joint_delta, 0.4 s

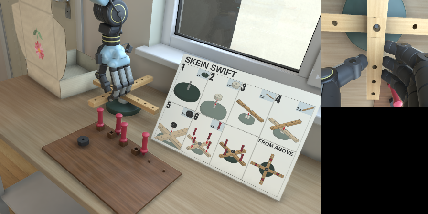R joints -31 42 -14 106 13 33 80, 675 211 89, 3 -4 -100, 33 -94 5, 22, tips 0 -23 174, 30 22 178, 0 22 178, -30 22 178. Torso joints 506. Camera 295 -597 560, 52 69 -50, 83 -54 11

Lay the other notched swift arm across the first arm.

R493512494493496501507485t500526489i500483494m500483494r500485495
